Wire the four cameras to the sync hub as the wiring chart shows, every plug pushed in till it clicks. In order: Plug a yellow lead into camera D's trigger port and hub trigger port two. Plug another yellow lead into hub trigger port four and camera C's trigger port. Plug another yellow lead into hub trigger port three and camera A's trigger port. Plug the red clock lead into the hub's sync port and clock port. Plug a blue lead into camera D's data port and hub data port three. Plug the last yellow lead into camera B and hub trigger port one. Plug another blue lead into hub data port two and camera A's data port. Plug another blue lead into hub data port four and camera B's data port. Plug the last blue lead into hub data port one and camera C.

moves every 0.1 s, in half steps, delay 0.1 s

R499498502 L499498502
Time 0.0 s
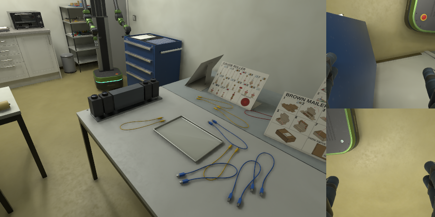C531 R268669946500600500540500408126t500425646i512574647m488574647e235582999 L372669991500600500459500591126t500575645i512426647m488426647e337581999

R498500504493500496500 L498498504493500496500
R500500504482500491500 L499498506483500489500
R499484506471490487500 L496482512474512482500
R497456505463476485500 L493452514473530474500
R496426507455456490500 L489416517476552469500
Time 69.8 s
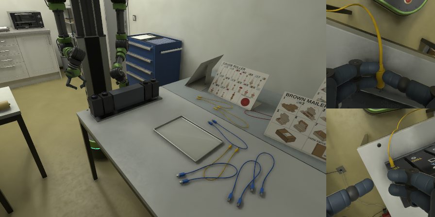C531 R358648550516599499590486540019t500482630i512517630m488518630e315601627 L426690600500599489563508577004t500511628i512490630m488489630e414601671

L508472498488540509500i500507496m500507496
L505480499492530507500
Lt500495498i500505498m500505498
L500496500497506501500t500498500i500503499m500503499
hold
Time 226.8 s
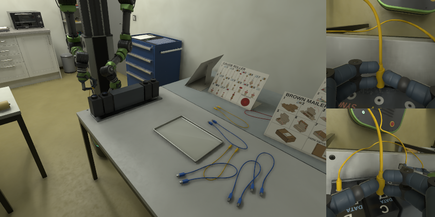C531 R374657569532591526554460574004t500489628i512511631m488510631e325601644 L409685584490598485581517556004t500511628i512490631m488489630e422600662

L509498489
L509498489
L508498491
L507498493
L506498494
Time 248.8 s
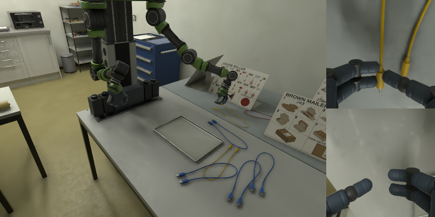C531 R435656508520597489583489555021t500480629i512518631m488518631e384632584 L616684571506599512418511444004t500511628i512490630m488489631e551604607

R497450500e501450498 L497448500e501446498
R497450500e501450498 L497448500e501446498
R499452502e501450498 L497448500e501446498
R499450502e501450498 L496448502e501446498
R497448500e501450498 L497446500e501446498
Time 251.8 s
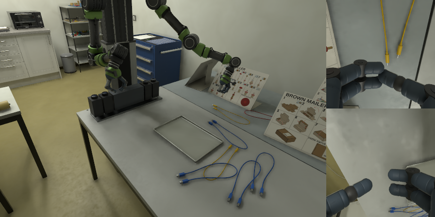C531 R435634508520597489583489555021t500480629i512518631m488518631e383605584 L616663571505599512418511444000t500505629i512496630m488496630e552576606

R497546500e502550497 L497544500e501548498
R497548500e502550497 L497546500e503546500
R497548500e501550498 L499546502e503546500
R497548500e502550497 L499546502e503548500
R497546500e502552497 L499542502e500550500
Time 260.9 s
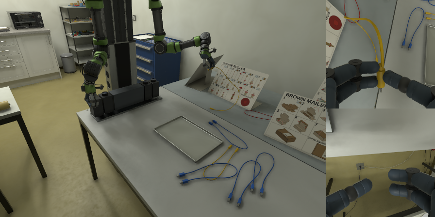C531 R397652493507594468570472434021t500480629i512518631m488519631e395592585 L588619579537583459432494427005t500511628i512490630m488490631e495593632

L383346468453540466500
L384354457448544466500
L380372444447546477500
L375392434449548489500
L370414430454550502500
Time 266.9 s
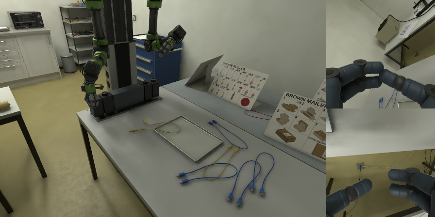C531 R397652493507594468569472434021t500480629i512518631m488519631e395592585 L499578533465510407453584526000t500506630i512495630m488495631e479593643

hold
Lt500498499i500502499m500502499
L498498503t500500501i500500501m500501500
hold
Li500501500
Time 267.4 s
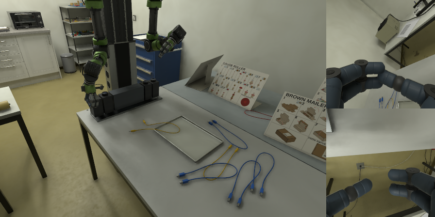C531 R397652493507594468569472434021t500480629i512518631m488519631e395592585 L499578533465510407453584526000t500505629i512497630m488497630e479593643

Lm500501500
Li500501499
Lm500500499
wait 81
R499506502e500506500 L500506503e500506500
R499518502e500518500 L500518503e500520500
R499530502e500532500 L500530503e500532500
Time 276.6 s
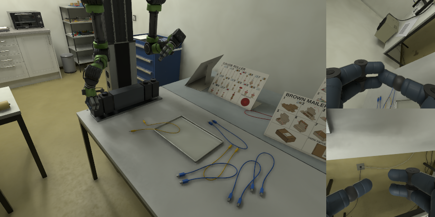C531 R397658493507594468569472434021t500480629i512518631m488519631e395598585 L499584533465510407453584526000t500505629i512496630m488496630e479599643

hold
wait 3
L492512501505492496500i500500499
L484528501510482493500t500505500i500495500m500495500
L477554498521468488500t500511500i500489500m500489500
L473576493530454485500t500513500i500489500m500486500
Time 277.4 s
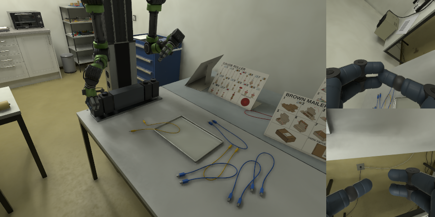C531 R397658493507594468569472434021t500480629i512518631m488519631e395598585 L498585532468512406453584527000t500505629i512496630m488496630e478598646

L468596487539444483500t500511500i500489500
L466608483546436484500t500506500
R500500500 L464616482550432489500
L462618481552428495500
L461622479554424504500
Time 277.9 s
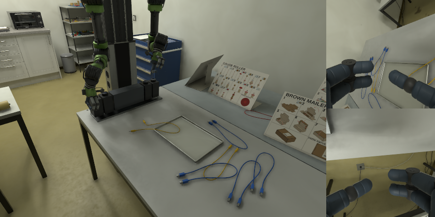C531 R397658493507594468569472434021t500480629i512518631m488519631e395598585 L493605530507539408451582531021t500520629i512482630m488482630e484597655

L460624477556422510500
L460626477555422519500
L460628477552422527500
L462630478549422535500
L465630477544422541500
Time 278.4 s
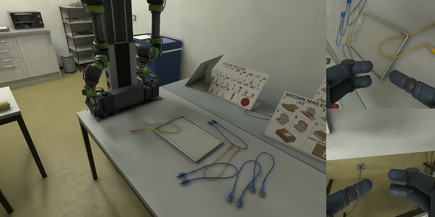C531 R397658492507594468569472434021t500480629i512518631m488519631e395598585 L485633525546572448429565527022t500520629i512481630m488481630e486599630

L466628479537422548500
L466626479529424552500
L465618480520428551500
L465608480513436548500
L468594482507448539500
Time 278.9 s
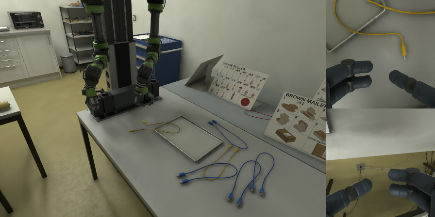C531 R397658492507594468569472434021t500480629i512518631m488519631e395598585 L476666520530595502405530488022t500520629i512481630m488481630e484595606

L476582485501462530500
L484566491
L494552498497492508500
L499532502498498503500
hold
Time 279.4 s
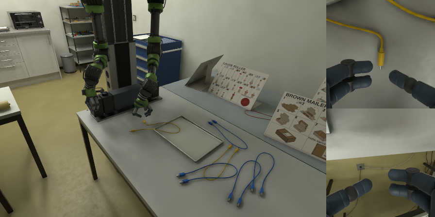C531 R397658492507594468569472434021t500480629i512518631m488519631e395598585 L470682517509599511408513464022t500520629i512481630m488481630e485592597

hold
hold
hold
L502510504500498500500
L504522505500496500500
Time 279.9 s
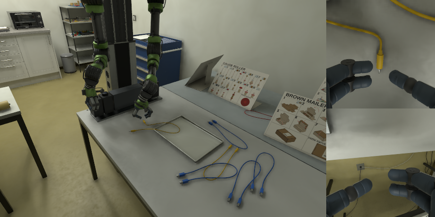C531 R397658493507594468569472434021t500480629i512518631m488519631e395598585 L470685517508599511408511463022t500520629i512481630m488481630e485592596

L508538503
L508544499
L508542499500498500500
L506532499
L503518500
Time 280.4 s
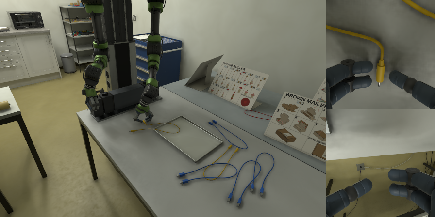C531 R397658492507594468569472434021t500480629i512518631m488519631e395598585 L472694517508599511409512461022t500520629i512481630m488481630e486589590

L502508501
hold
Lt500502502
Lt500503503
Lt500499502i500504500m500504500
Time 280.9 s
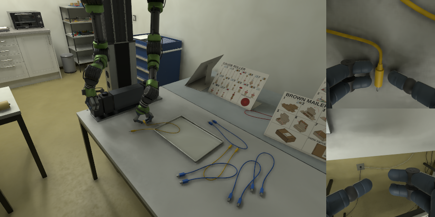C531 R397658493507594468569472434021t500480629i512518631m488519631e395598585 L472695516507599511409511461020t500518628i512481630m488481630e486587587

Lt500497502i500505500m500505500
hold
Lt500497501i500505500m500505500
L503502507500500500500t500497501i500505500m500505500
Li500505500m500505500
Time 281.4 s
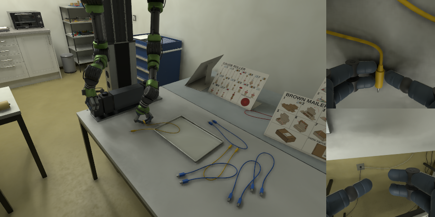C531 R397658492507594468569472434021t500480629i512518631m488519631e395598585 L472695516507599511409511461009t500513628i512487630m488487630e486587587

Lt500502502i500505500m500499500
Lt500501501i500500499m500501500
Lt500499500i500501499m500502499
Lt500496498i500502498m500505498
Lt500495498i500504498
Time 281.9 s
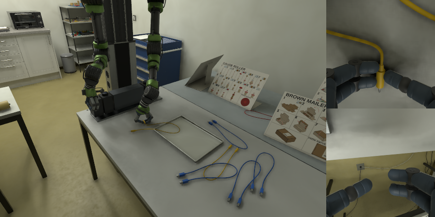C531 R397658492507594468569472434021t500480629i512518631m488519631e395598585 L472695516507599510409511461006t500512628i512490630m488488631e486587588

L501504506
Lm500505497
Li500504498
L501504506m500505498
hold
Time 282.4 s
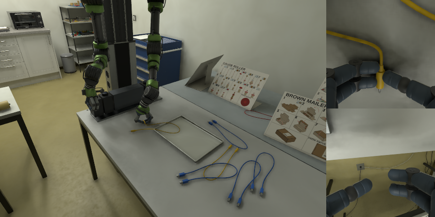C531 R397658493507594468569472434021t500480629i512518631m488519631e395598585 L472695516507599511409511461004t500511627i512490630m488489630e486587587

hold
hold
L502496514
L508486523
L525476540500504500500
L547466555500514500500
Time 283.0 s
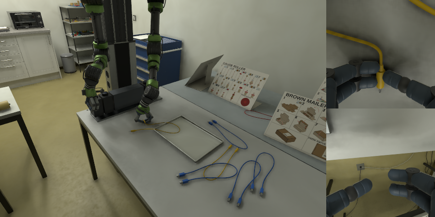C531 R397658492507594468569472434021t500480629i512518631m488519631e395598585 L472695517507599511409511461004t500511628i512490630m488489630e486589590

L565472571500540500500
L577480579500566500500
L581486582501582498500
L583488583501588498500
L585490585503590500500
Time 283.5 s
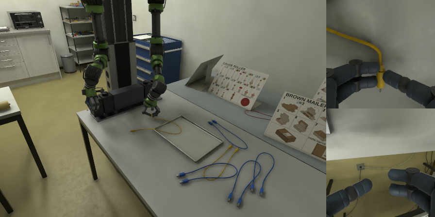C531 R397658493507594468569472434021t500480629i512518631m488519631e395598585 L486689532510599507401511492004t500511628i512490630m488489631e490595607

L584490586503592500500
L582490588503592500500
L581490589503592500500
L577492592501592498500t500498499i500502499m500503498
L572498595501592498500
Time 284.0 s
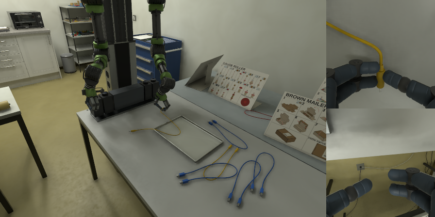C531 R397658493507594468569472434021t500480629i512518631m488519631e395598585 L505687550513599498419511557004t500511628i512490630m488489631e491598618

L565504602501592498500
R502498501 L561506604502590497500
R512500504502504501500 L557508607502590497500
R528504505503506500500 L555510605502590497500
R558510504498512499500 L553512601502588497500
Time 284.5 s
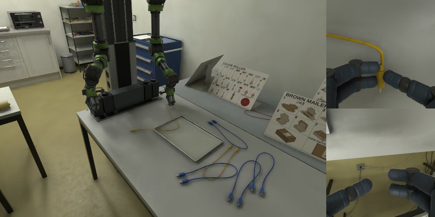C531 R397658493506594468569473433021t500480629i512518631m488519631e395598584 L519688571509599490474512596005t500512628i512490630m488490630e487599634

R585514501495514497500 L549512594502578497500
R615520501491520491500 L544518580502554497500
R633522499492526487500 L539524567501528498500
R643526499496532482500 L530528548
R646528501502536480500 L520524534t500498499m500502499
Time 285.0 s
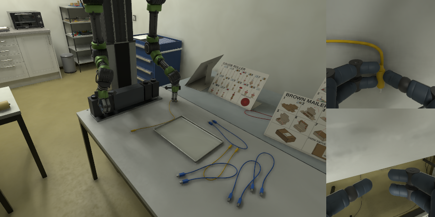C531 R417661493505593464559468426021t500480629i512518631m488519631e393599580 L530692590504599487523512597005t500512628i512490630m488490630e479598645

R645532500510538483500 L512516518t500501500i500499500m500500499
R640540499518538486500 Lt500505501i500494501m500495500
R622552498526534494500 Lt500507501i500491500m500492500
R599564499533528502500 L499498502t500508502i500492501m500492501
R568566497533518509500 L498482503t500508502i500495500
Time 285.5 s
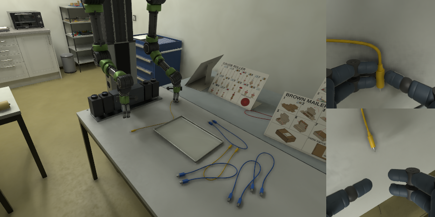C531 R448670492504595469533470411021t500480629i512518631m488519631e401599563 L533695594504599487524511596011t500514628i512486630m488486630e478598644

R543562498529510511500 L498464506t500507502m500498500
R520554499519504508500 L497450508t500503501
R506544502 L498448506t500499500
R500528503 L497464505
hold
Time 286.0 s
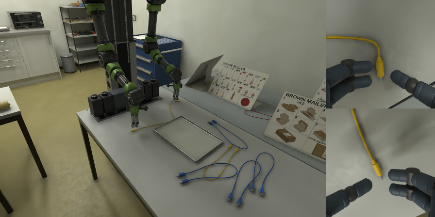C531 R457683492496599487526489404021t500480629i512518631m488519631e415594546 L532688595504599487524511596024t500522630i512481630m488481630e476598647

L499494502
hold
hold
hold
hold
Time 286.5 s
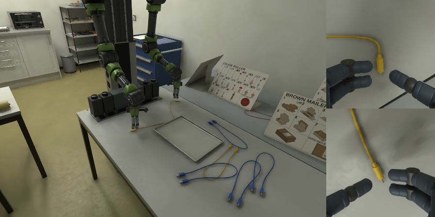C531 R458685492496599487526489404021t500480629i512518631m488519631e416594545 L532685595504599487524511596022t500520630i512481630m488481630e475597648

R496498502 L497500500
hold
L498500499
R497500500 L498500499
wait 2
R500498500
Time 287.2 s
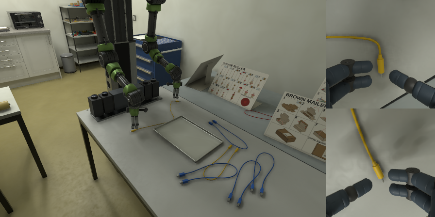C531 R457685492496599487526489404021t500480629i512518631m488519631e415594545 L532686595504599487524511596022t500520630i512481630m488481630e475597648

R499500502500496500500
R497506505500486500500
R495514507500474500500
R497520505500464500500
R499526502498462499500
R500532500498466499500
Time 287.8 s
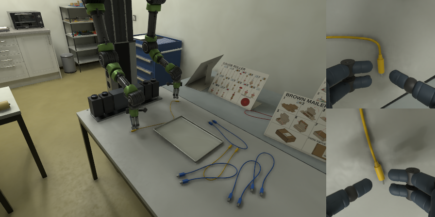C531 R457687493498599487538489408021t500480629i512518631m488519631e416594545 L532686595504599487524511596022t500520630i512481630m488481630e475597648

R501536498498476499500
R498534499
R497526500
hold
R499504502500500500500
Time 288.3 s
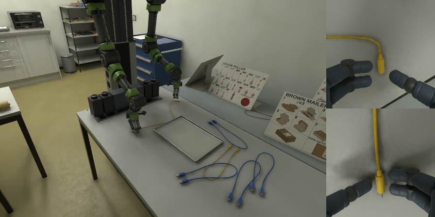C531 R457695492500599486553488416021t500480629i512518631m488519631e419593542 L532686595504599487524511596022t500520630i512481630m488481630e475597648

hold
hold
Rt500502501i500495499m500495499
Rt500503501i500494499m500494499
R499504502t500503501
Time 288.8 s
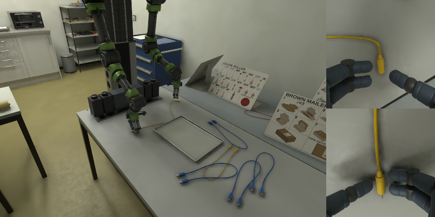C531 R457695492500599487553489416019t500481628i512518631m488518631e419592542 L532686595504599487524511596022t500520630i512481630m488481630e475597648

Rt500503501i500495500m500495500
Rt500503501i500495500m500495500
Rt500503501m500495500
Rt500499501i500499500m500499500
Rt500501500i500499499m500499499
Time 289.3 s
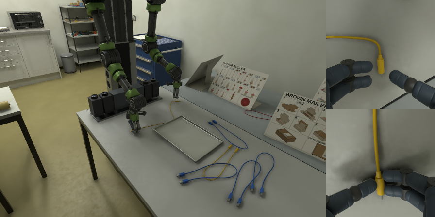C531 R457695492500599487553489416007t500487628i512511631m488511631e420592542 L532686595504599487524511596022t500520630i512481630m488481630e475597648

Rt500503499i500497498m500497498
R497502500t500504498i500496497m500496497
hold
Rt500504498i500496498m500495498
R497502500
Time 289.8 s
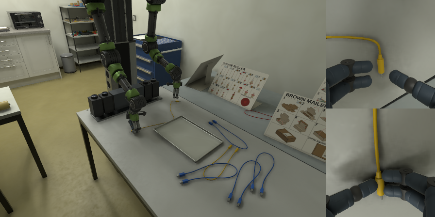C531 R457695492500599487553488416006t500488628i512510630m488510630e420592542 L532686595504599487524511596022t500520630i512481630m488481630e475597648

hold
R499504502m500496498
hold
hold
hold
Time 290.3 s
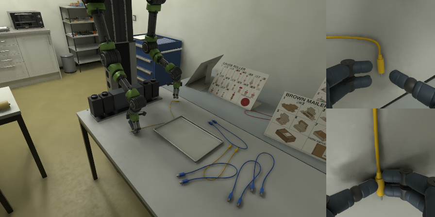C531 R457695492500599487553488416005t500488627i512510630m488510630e420592542 L532686595504599487524511596022t500520630i512481630m488481630e475597648

R491498509500494500500
R483492517500484500500
R470486532500466500500
R457482543500450500500
R445484557500434500500t500502500i500497499m500498499
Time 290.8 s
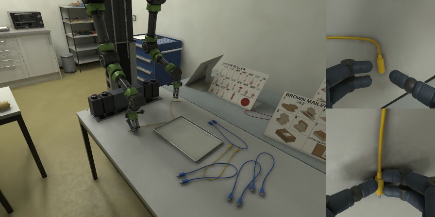C531 R454694496502599487564489424004t500488627i512510630m488509630e416594546 L532686595504599487524511596022t500520630i512481630m488481630e475597648

R438490564500424500500
R435498567499422502500t500503499i500496498m500497499
R437502561499426502500m500497498
R447506553499436502500
R457510543500446500500t500504498i500495497m500496498
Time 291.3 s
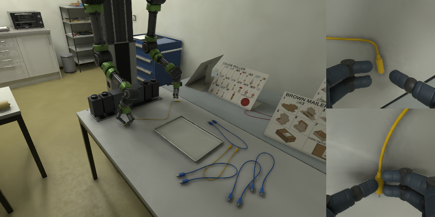C531 R441693509509599490594489469004t500488628i512510630m488509630e401599565 L532686595504599487524511596022t500520630i512481630m488481630e475597648

R470514532500460500500
R477514523500472500500t500503499i500496498m500497499
Rt500501500i500499500m500499500
Rt500499500i500501500m500501500
Rt500497501i500502500m500502500
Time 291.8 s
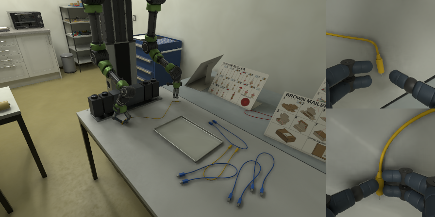C531 R436695514511599492599489494004t500489627i512510631m488510630e393599573 L532686595504599487524511596022t500520630i512481630m488481630e475597648

R498504503500500500500t500496501i500504500m500504500
Rt500495501i500505500m500505500
Rt500492501i500507500m500508500
R499500502t500491502m500506500
Rt500490502
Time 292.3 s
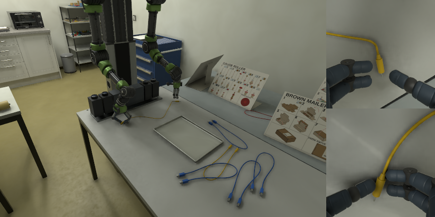C531 R435695515511599492599489494016t500483627i512517631m488516630e393599573 L532686595504599487524511596022t500520630i512481630m488481630e475597648

Rt500492503
Rt500493503
hold
R497500500
R496484502
R495468504t500495503
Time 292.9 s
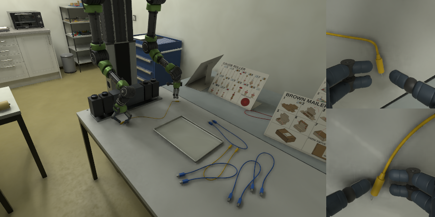C531 R435694515511599493599489494025t500477629i512519631m488519630e393599573 L532686595504599487524511596022t500520630i512481630m488481630e475597648

R495452504t500500501
R494448505t500505499
R495462504
Rt500505499
hold
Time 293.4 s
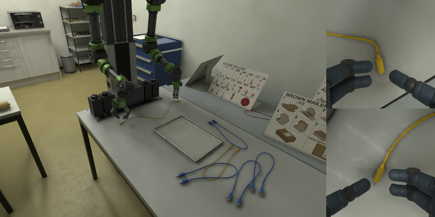C531 R434686515511599492599489494023t500478630i512519631m488519630e390599577 L532686595504599487524511596022t500520630i512481630m488481630e475597648

hold
hold
hold
hold
R501484496498502499500 L501484498498500499500
R504466488496506495500 L506468492497500498500
